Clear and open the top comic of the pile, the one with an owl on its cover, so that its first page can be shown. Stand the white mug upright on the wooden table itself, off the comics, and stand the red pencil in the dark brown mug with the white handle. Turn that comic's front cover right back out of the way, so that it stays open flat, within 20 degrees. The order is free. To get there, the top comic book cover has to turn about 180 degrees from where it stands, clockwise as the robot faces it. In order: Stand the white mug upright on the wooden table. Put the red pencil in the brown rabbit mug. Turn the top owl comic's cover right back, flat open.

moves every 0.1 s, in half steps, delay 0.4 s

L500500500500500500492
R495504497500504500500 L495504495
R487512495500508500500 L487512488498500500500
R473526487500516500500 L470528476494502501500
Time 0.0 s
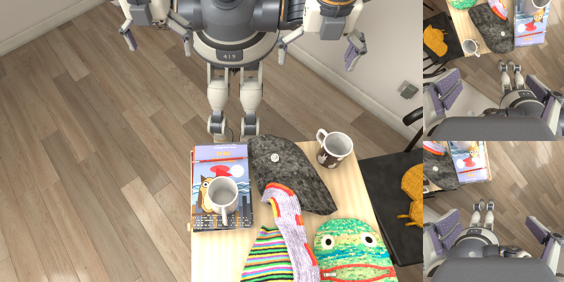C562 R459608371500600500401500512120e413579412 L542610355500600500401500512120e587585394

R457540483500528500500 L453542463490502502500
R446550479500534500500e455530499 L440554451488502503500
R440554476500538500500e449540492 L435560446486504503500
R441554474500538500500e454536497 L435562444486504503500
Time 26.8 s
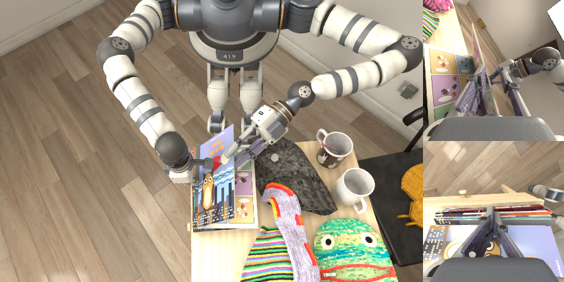C562 R465691321503600500500500600000e428616376 L498658326425528441447420530030e605636381

R496492499497500497500 L498500500
R487478499492500491500 L496496501500502502500
R476462503484502485500 L484488501499502504500
R472450512479502478500 L465474501500500508500e479522480
R474444522474500473500 L447468501501500512500e462530467
R480448533473500471500 L439472501501500512500
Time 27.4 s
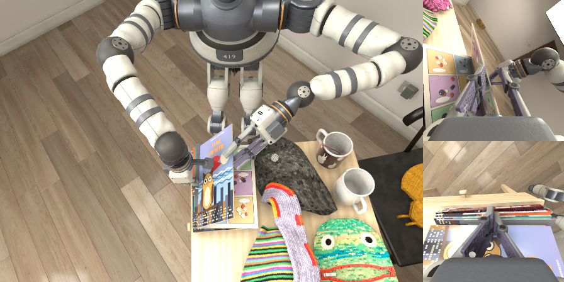C562 R464690321505600499500501600000e425615378 L498658326424528441447420530030e605636381

R484450540473500471500e400488577 L437478501500500510500
R487452544475500471500 L441484500500498508500
R487452544475500471500 L447488501499500506500
R487452544475500471500 L449492501499500506500
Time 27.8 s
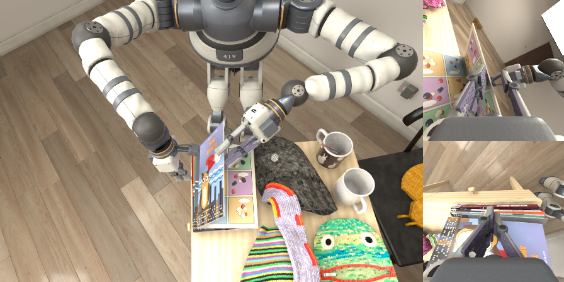C562 R459680324520596482503518598000e406607389 L490653326422523441453417530030e599640375

R490456539478500474500 L453496502
R493462532481500478500 L459498501499500504500
R491476522486500484500 L480498500500500502540
R488494511492500491500 L504496499500500498540
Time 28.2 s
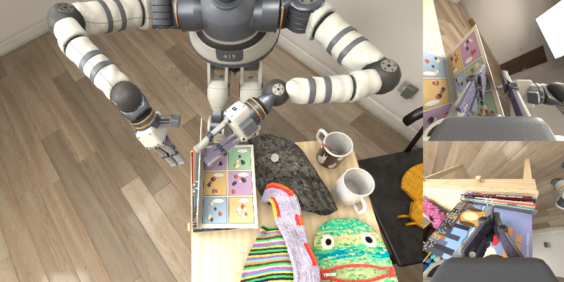C562 R456670333539585464509535593000e389608406 L478650326421519441457415530030e589643369

R478508503492500493500 L536492498500500490540
R465520499492502493500 L569488499500500482540
R451530500488502490500 L592484501499500478540
R445542500483502489500 L602482499499500476540
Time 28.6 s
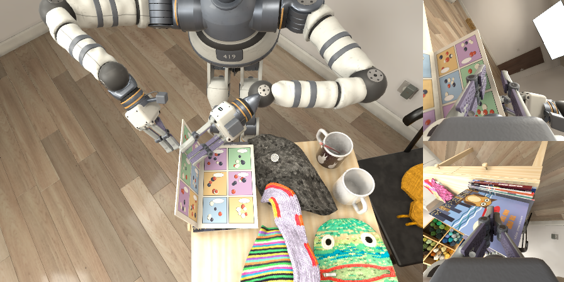C562 R454663339550573454514546588000e381612416 L471650326421518441459414530030e584644366

R440554498481502488500 L602482499500500473540
R442562496481502488500 L602480499500500473540
R446570497481502486500 L602480499500500473534
R454574496481502486500 L604480498500500473500
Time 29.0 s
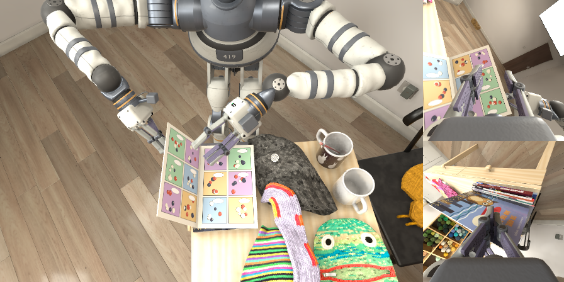C562 R446668339554566448518551584000e375621424 L486647326424527441448420530069e598633375

R462576494481504490500 L592484499501500475500
R470572494484504491500 L569488499502500481500
R479568496484502491500 L549492498501500487500
R487560497486502493500 L524496499
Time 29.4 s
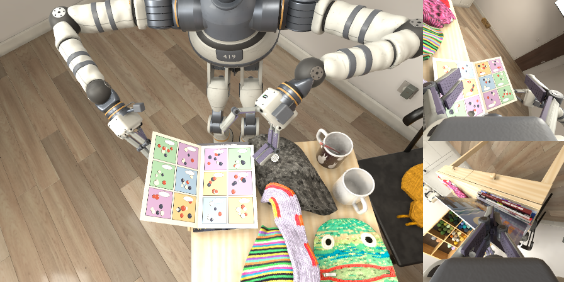C562 R435681338559553439525560576000e371634432 L507643326430540440434431531119e610623389

R493556497489502494500 L508498500501500496500
R498546498491502496500 L500500500
R500538500
R502528500498500498500
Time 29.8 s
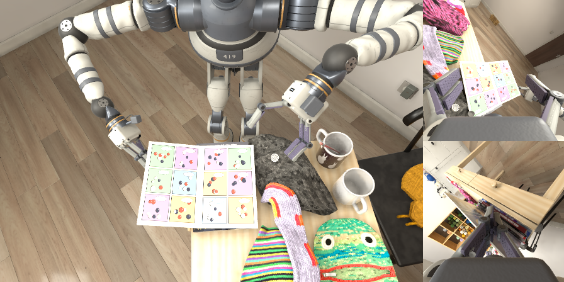C562 R429695337561541433531566568000e371645433 L520641326435548441427439531119e614623396

R502520500498500498500
hold
hold
hold
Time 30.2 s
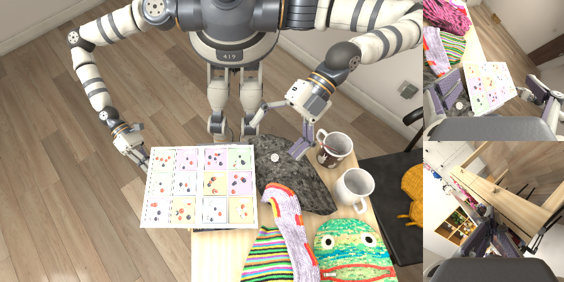C562 R429704337562536430533569565000e373652433 L521641326436549441426440530120e614622395

hold
R490502512
R481502527
R472500549
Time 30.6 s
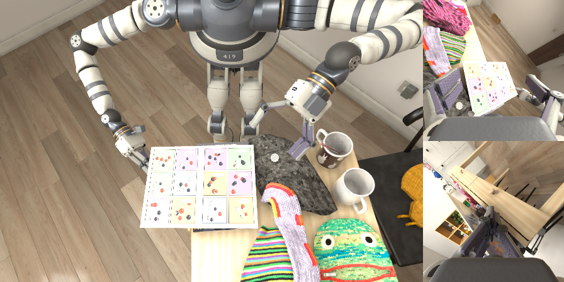C562 R429706337562535430534569564000e373654433 L521641326436549441426440530119e614622395

R467496566
R470492580
R475490585
R483492573
